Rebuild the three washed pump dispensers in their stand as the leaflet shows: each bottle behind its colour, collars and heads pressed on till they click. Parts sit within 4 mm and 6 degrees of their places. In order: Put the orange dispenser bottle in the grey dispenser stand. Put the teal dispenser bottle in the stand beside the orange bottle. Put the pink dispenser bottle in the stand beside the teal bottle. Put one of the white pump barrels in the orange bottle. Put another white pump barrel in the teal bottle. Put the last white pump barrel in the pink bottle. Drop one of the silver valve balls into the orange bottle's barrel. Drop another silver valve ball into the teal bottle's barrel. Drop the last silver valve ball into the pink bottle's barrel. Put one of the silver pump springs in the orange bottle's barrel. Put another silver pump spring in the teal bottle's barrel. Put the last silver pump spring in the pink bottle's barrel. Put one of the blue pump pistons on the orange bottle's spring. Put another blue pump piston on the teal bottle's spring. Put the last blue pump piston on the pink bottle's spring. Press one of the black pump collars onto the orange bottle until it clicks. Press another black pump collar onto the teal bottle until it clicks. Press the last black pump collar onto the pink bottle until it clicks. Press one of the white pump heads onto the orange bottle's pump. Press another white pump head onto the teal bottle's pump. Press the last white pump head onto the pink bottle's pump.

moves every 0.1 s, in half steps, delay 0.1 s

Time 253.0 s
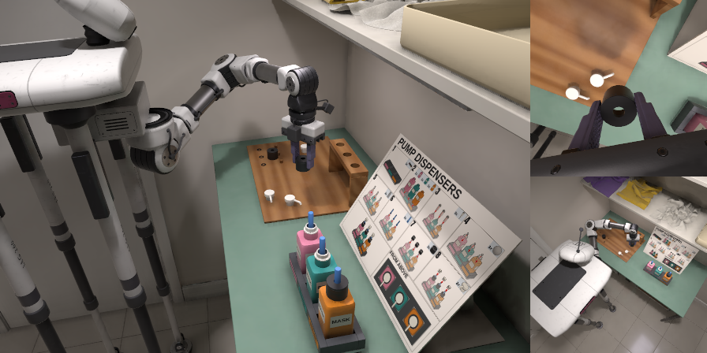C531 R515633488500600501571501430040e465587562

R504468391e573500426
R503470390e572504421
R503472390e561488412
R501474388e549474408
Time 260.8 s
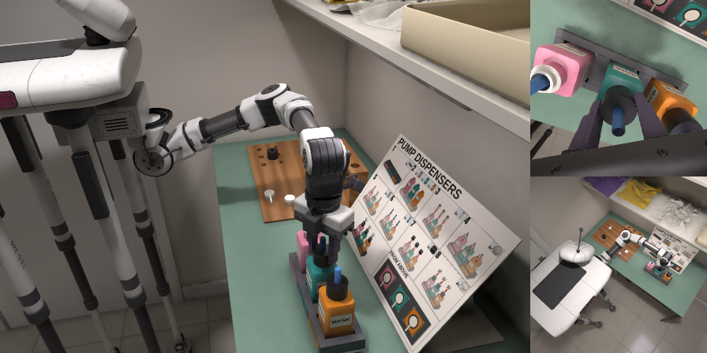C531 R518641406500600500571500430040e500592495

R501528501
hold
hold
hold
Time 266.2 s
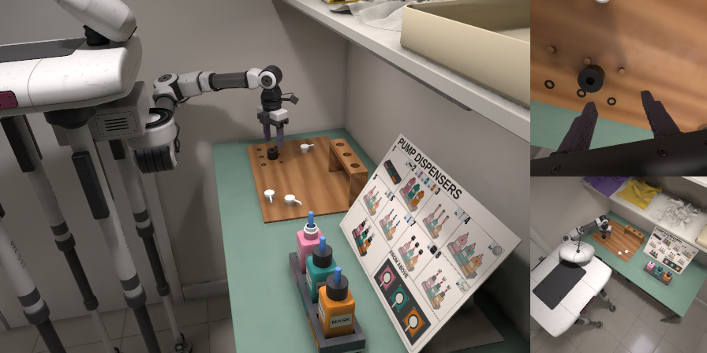C531 R496654566500600500562500421057e408606584

R492538548
R498526521
hold
R501500501
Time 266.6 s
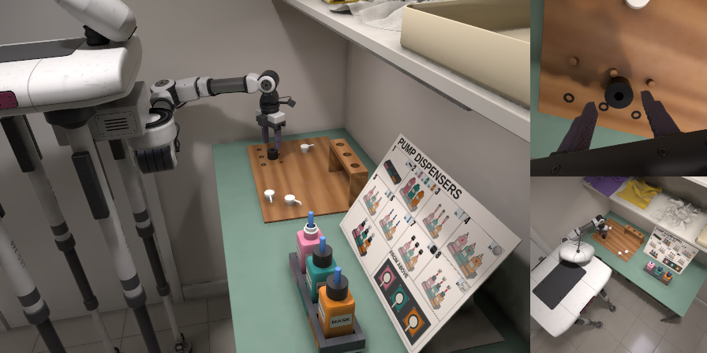C531 R494660575500600500562500421057e404611585

hold
R500502500
R499512499
R500524497
R501532499
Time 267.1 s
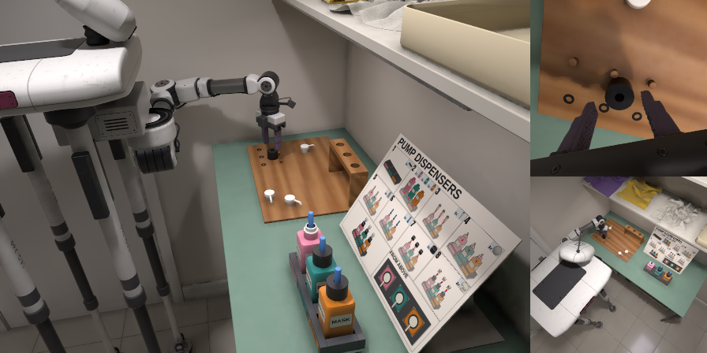C531 R494662575500600500562500421057e404611585

R501532499
R500530500
R499528499
R499518499
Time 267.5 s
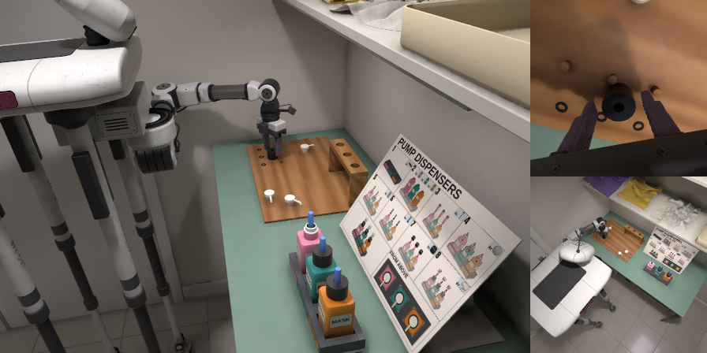C531 R494668575500600500562500421057e404614585

hold
R500500500
R500500500500500500472
hold
hold
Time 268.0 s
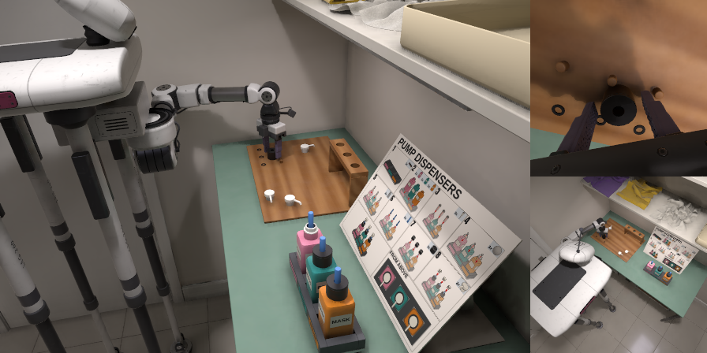C531 R494670575500600500562500421054e404615585

hold
hold
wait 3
R500478494
R504456483
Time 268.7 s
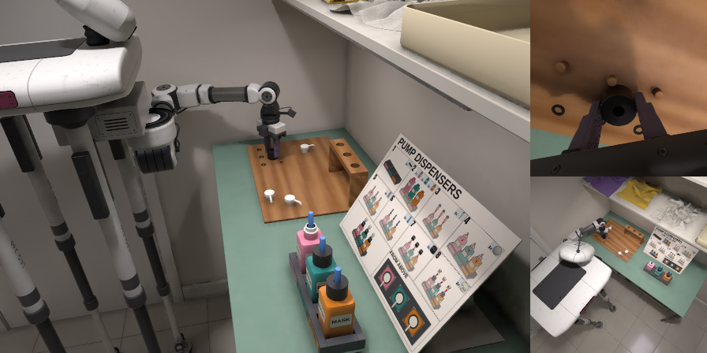C531 R494670575500600500562500421040e404615585

R508446455
R509452427
R512458403
R514464390e545476499
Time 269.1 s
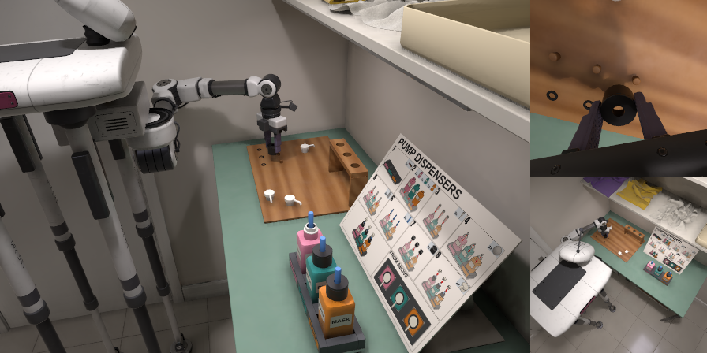C531 R495661566500600500562500421040e407610585

R514468385e555478499
R514468385
R516466386
R516468386
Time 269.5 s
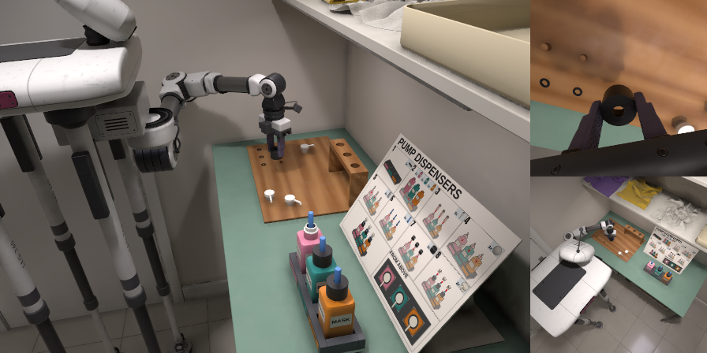C531 R498653543500600501562501421040e417604584

R514468385
R514468385
R516466386
R516468386
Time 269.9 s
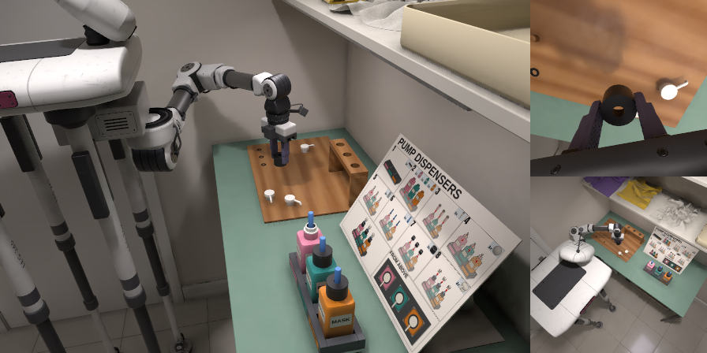C531 R501647520500600501562501421040e433596580

R514468385
R514466385e590470448
R514466385e602496446
R516468386e601498439
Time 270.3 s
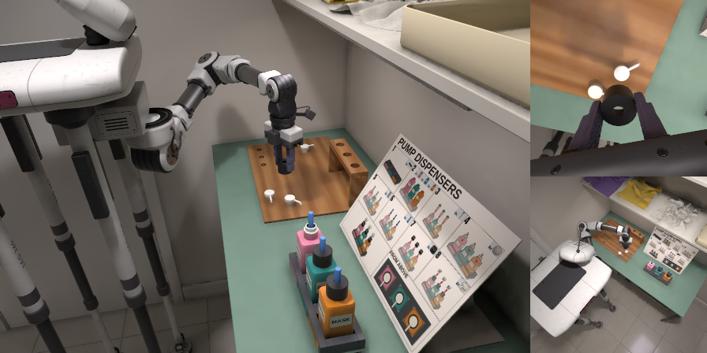C531 R503640496500600501562501421040e452587571

R516468386e591484428
R516468386e592494420
R514468385e586496414
R514470385e574484409
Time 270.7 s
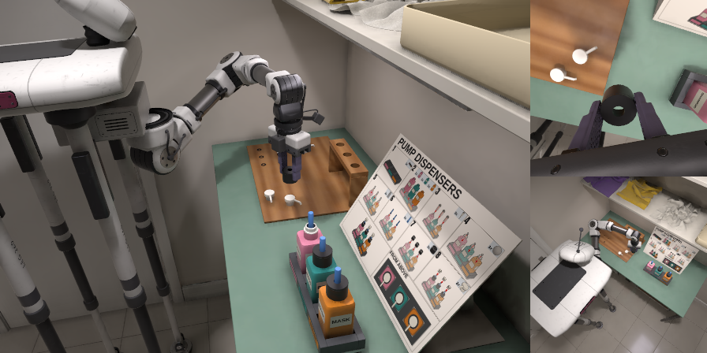C531 R506632470500600501562500421040e476586552

R513468386e569488403
R513468386e567502399
R514470390e556500398
R515472400
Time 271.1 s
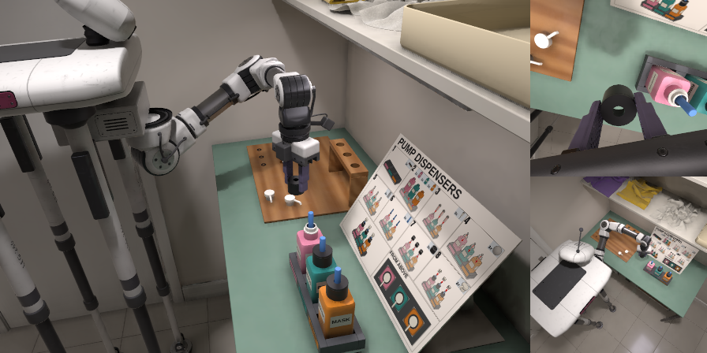C531 R508627450500600501562501421040e486585536

R511478425
R507488454
R504496480
R502498493
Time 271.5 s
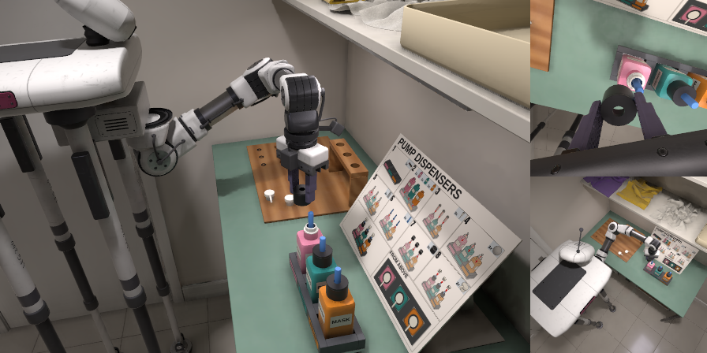C531 R510622433500600500562500421040e492582521

hold
hold
R509502489
R520506477
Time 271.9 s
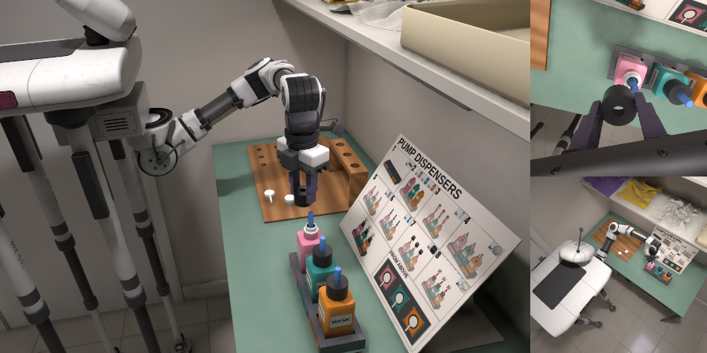C531 R511622433500600500562500421040e492582520

R520510474
R515514481
R508516490
R503518494
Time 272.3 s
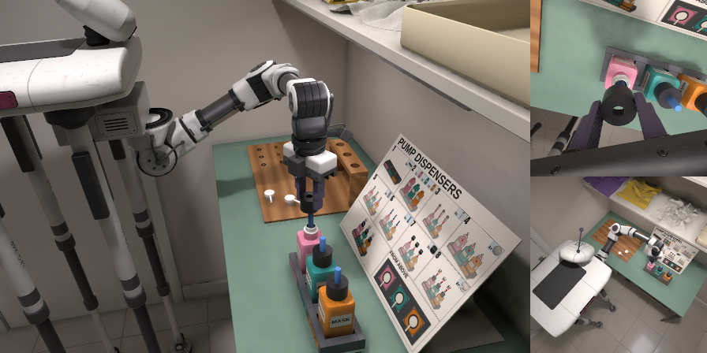C531 R514624428500600500562500421040e494583515

R501518499
R500518500
R500520500
R500520500
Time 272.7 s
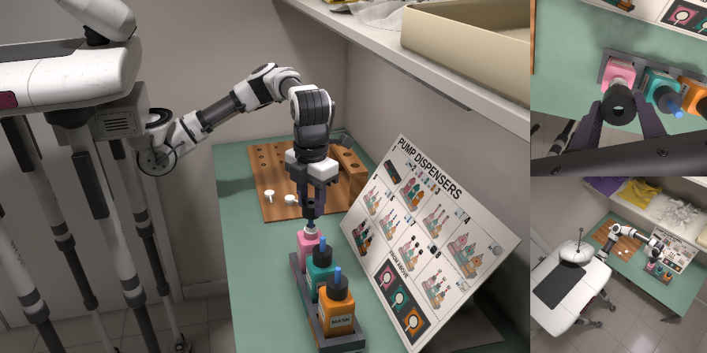C531 R514627428500600500562500421040e494584515

R500520500
R500518500
R500518500
R500516500
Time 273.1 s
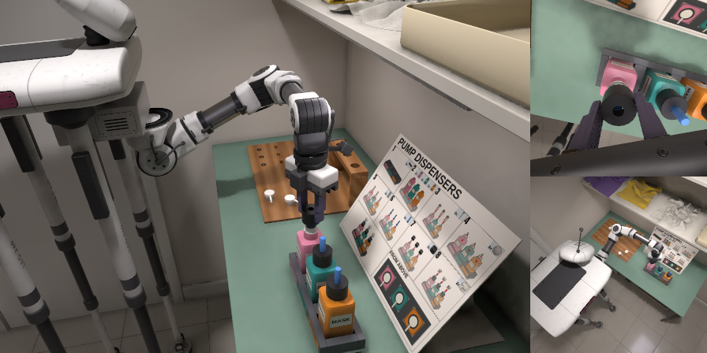C531 R514631428500600500562500421040e495586516

hold
hold
hold
R500508500
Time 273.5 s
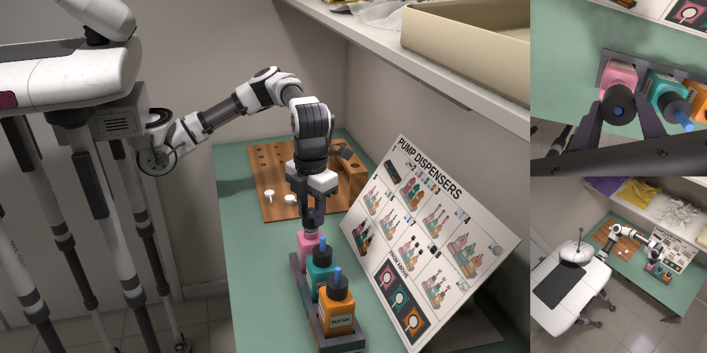C531 R514634428500600500562500421040e495587516

R500518500
R500520500
R500516500
R500514500
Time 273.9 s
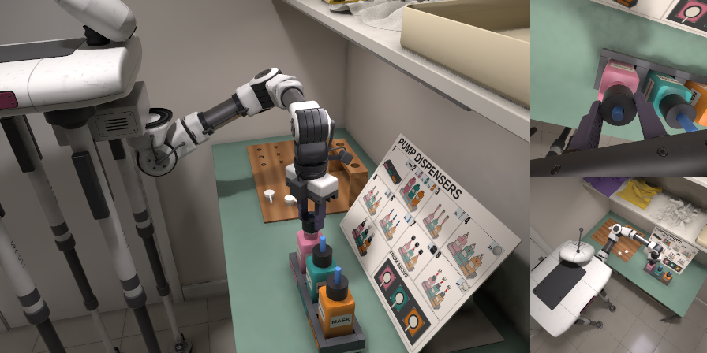C531 R514636427500600500562500421040e496588516

R500512500
R500508500
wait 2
R500502500
R500498500
R501498501
R500498503
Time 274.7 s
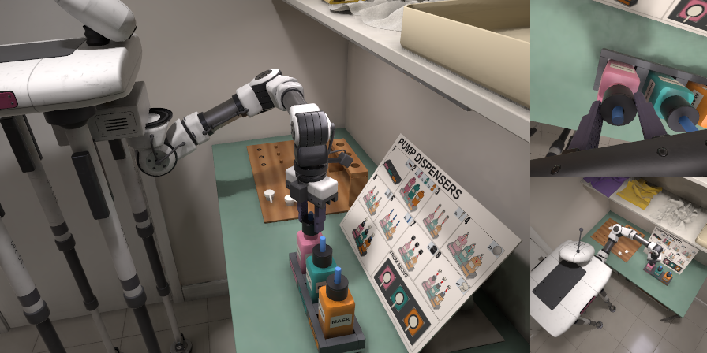C531 R514638427500600500562500421040e496588516

R500502503
R500506500
R500506500
hold
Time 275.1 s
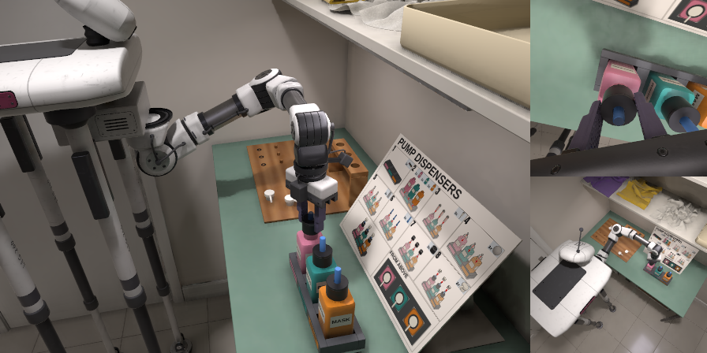C531 R514638428500600500562500421040e496588517

hold
R500500500
R500502500
R500510500
R500518500e506514500
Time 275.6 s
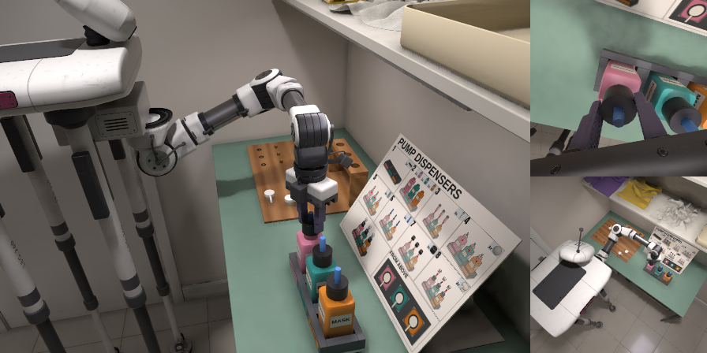C531 R514639428500600500562500421040e496589517

R500524500
R500524500
R500522500
R500528500
